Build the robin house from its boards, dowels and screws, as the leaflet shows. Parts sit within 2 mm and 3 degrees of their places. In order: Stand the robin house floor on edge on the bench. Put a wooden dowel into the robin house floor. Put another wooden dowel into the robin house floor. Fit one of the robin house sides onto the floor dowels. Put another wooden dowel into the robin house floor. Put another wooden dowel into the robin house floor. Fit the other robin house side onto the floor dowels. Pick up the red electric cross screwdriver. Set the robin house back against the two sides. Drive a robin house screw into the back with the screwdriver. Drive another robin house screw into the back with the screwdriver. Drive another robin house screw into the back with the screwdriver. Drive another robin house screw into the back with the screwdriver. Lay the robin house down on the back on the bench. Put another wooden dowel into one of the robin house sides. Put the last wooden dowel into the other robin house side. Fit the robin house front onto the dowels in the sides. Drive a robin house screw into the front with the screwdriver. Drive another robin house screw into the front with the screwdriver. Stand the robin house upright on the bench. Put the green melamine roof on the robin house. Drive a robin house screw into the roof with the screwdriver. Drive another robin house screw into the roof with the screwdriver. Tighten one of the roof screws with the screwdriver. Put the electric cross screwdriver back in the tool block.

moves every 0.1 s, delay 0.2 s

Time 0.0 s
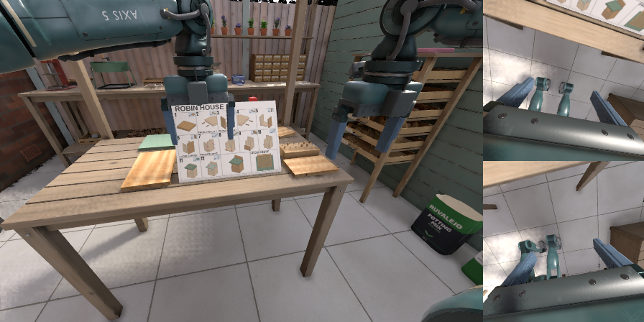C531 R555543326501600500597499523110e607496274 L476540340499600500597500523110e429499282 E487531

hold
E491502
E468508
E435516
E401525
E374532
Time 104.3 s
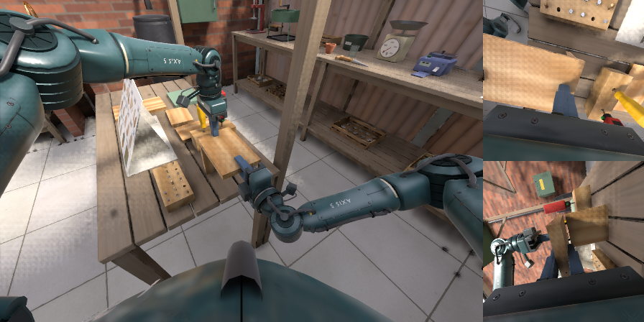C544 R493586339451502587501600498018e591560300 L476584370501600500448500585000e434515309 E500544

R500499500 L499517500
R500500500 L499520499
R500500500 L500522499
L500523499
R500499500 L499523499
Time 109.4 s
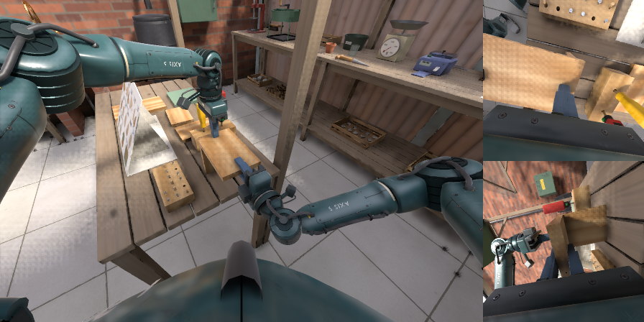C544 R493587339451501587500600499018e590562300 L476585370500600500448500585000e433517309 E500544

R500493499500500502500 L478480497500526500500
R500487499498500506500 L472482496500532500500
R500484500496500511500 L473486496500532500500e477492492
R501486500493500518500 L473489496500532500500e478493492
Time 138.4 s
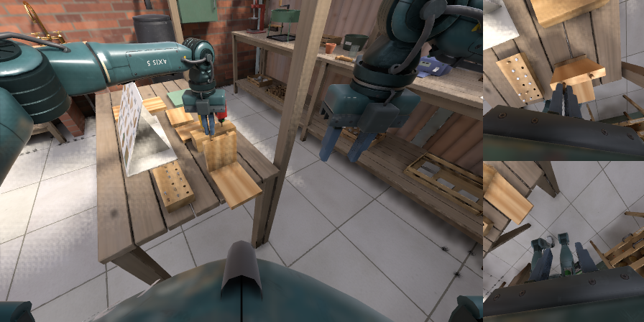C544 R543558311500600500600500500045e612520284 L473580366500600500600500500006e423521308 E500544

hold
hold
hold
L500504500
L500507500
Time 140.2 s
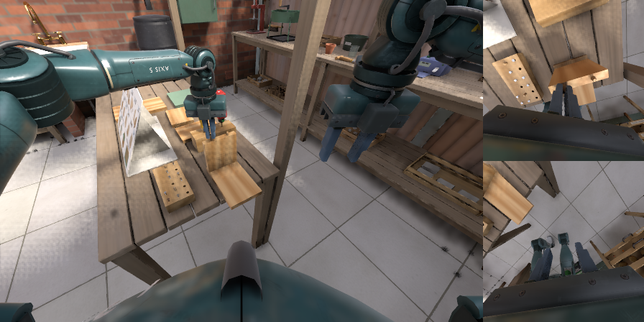C544 R543558311500600500600500500045e612520285 L473583366500600500600500500006e423523309 E500544

hold
L500498500
L500494500
L500490500
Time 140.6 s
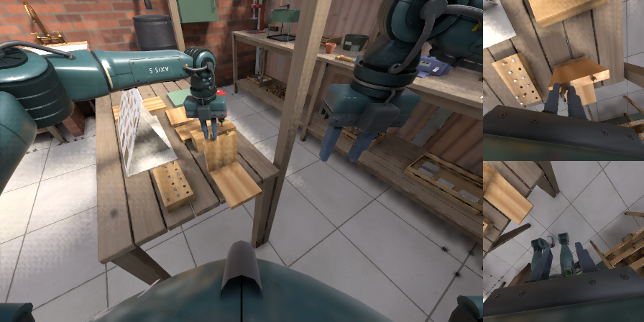C544 R543558311500600500600500500045e612520284 L473583366500600500600500500016e423523309 E500544

L500490500
L500494500
hold
hold
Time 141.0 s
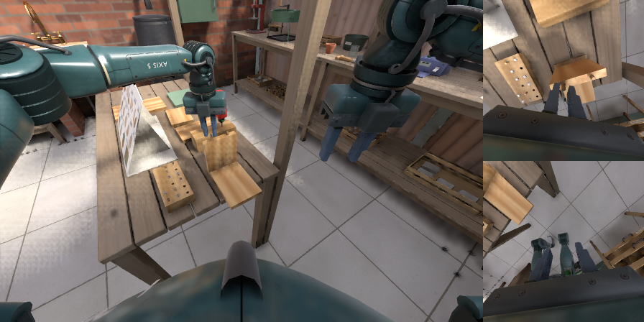C544 R543558311500600500600500500045e612520284 L473580366500600500600500500016e423521309 E500544

L500500500500500500484
hold
hold
hold
hold
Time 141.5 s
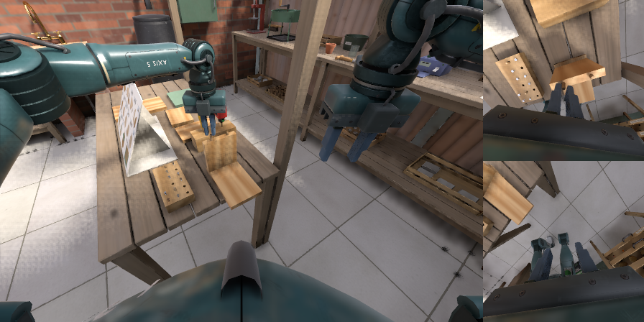C544 R543558311500600500600500500045e612520284 L473580366500600500600500500006e423521308 E500544

hold
L500503500
L500508500
L500513500
L500519500
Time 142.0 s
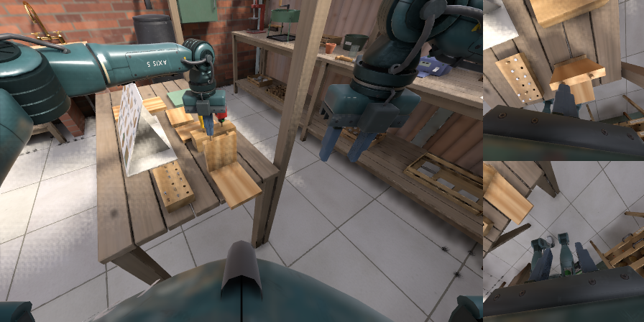C544 R543558311500600500600500500045e612520284 L473580366500600500600500500000e423521309 E500544

L500523500
L500525500
L500525500
L500525500
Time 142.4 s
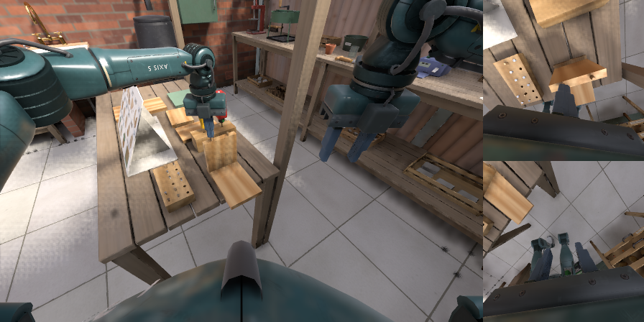C544 R543558312500600500600500500045e612520285 L473582367501600501600499500000e423523309 E500544

hold
L500524500
L500525500
hold
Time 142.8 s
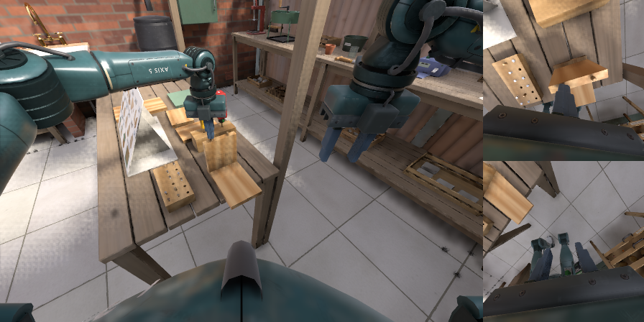C544 R543558312500600500600500500045e612520285 L473583367501600502600499500000e423523310 E500544

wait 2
L500516500499500500500
L500507500500500500500
L500502500
L500497500
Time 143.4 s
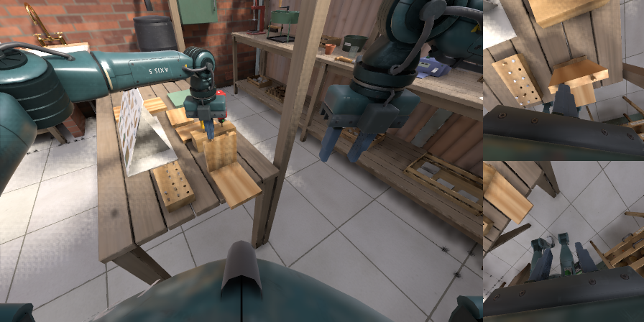C544 R543558312500600500600500500045e612520285 L473583367501600502600499500000e422523310 E500544

L500491501
L498484497500501500540
L489477476499504503540
L479473453498507506540
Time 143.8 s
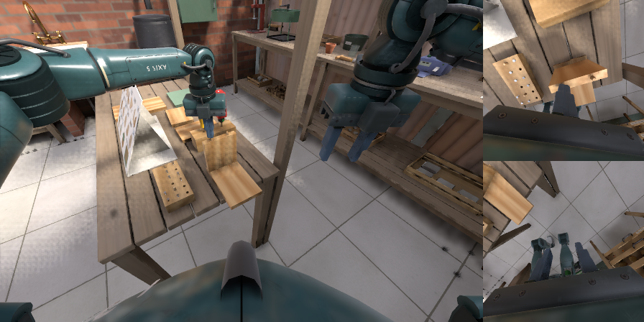C544 R543558311500600500600500500045e612520284 L473581366501600502600499500000e422522308 E500544

L475474444498507507540
L475479445498505506540e464479476
L476482446497503504540
L476482445497501503540
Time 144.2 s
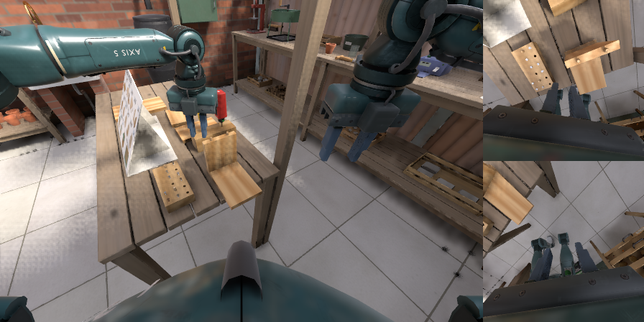C544 R543558311500600500600500500045e612520284 L466571351494600500600506492026e410514302 E500544

L476482446497500502540
L477483447498499500537e467493470
L478483447499497498500e466495466
L479483448500495497500e466499463
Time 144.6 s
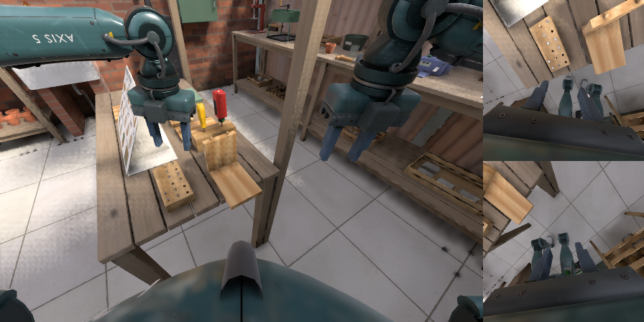C544 R543557311500600500600500500045e612520284 L456563328489599498599510490062e396509291 E500544

L481484452500495495500e468505463
L484486457501495494500e471508464
L488490468501495495500
L493494480501497496500
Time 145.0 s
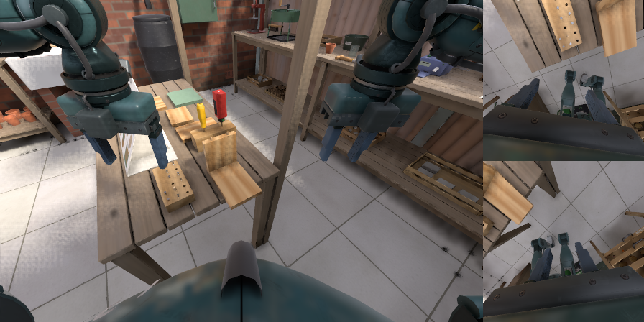C544 R543558311500600500600500500045e612520284 L447556307494600499600506495090e382508276 E500544

L497497491
hold
hold
L500500500
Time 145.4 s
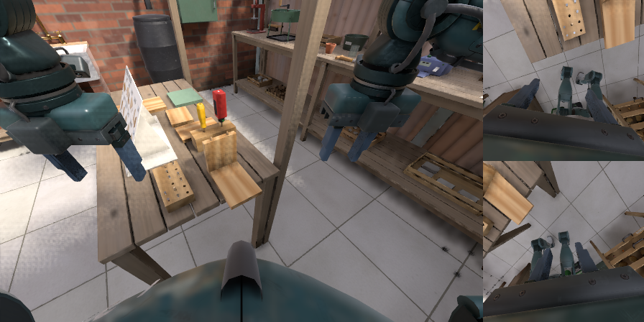C544 R543558311500600500600500500045e612520284 L443553298500600501600500499090e375511267 E500544

hold
L500500500500499500500 B502498501
B505493502
B510488504
R501501501 B514483506
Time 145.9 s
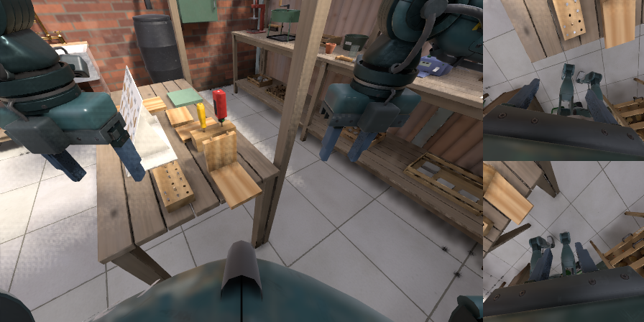C544 R543558311500600500600500500045e612520284 L443553298500600500600500500090e375511267 E500544

B518478507
B522474508
B525471509
B527468510
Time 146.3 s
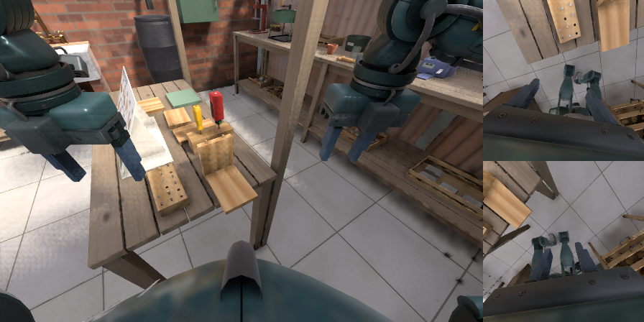C544 R543558311500600500600500500045e612520284 L443553298500600500600500500090e375511267 E500544

B529465511
B530464512
B531463512
B531462513
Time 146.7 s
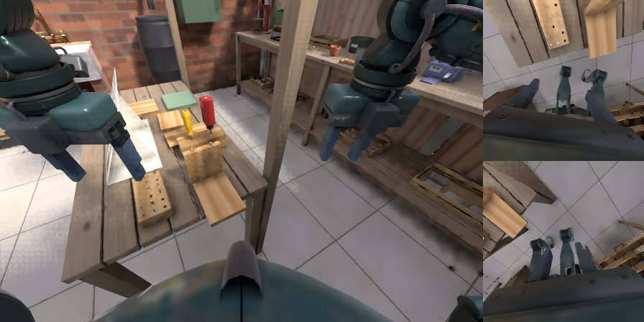C544 R543558311500600500600500500045e612520284 L443553298500600500600500500090e375511267 E500544

B531462513
B530464512
B529465511
B528467510
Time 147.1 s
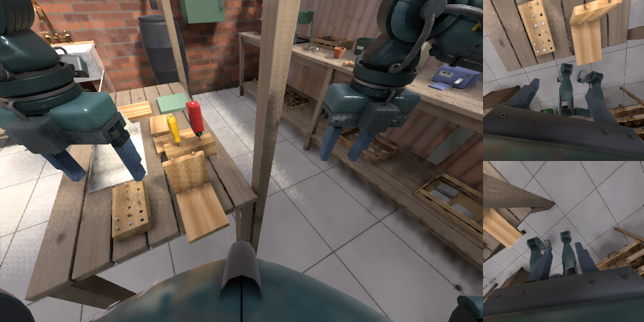C544 R543558311500600500600500500045e611520284 L443553298500600500600500500090e375511267 E500544

L500500500 B525470510
B522474509
B519478507
B515482505
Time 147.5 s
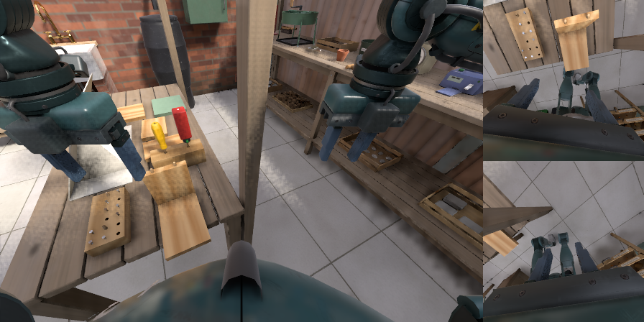C544 R543558311500600500600500500045e611520284 L443553298500600500600500500090e375511267 E500544

B511486504
B507491503
hold
B500499501
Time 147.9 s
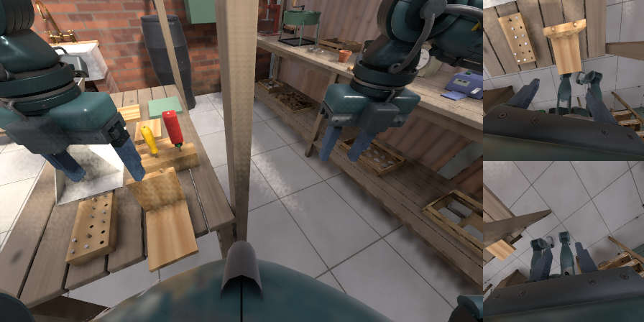C544 R543558311500600500600500500045e611520284 L443553298500600500600500500090e375511267 E500544

B499498503
B500496506
B500494509
B500492511
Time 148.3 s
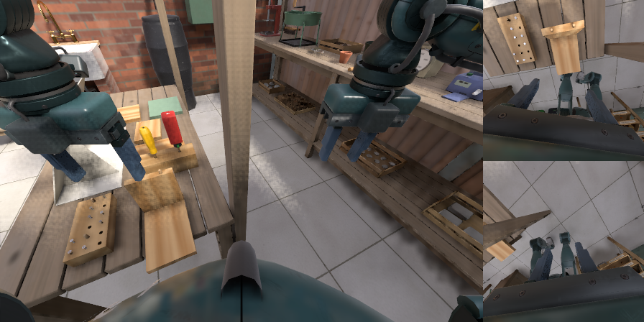C544 R543558311500600500600500500045e612520284 L443553298500600500600500500090e375511267 E500544

B500490513
B500488515
B500487518
B499485520
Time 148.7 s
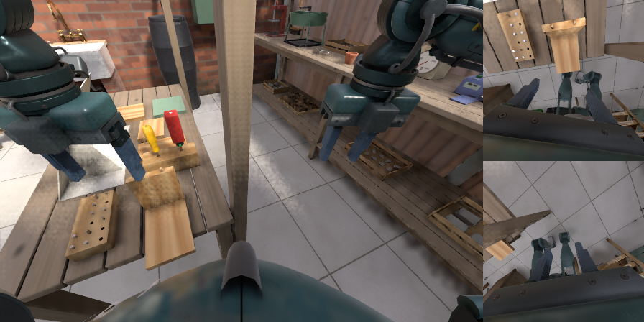C544 R543558311500600500600500500045e612520284 L443553298500600500600500500090e375511267 E500544

B499484522
B500482524
B500480527
B500479529
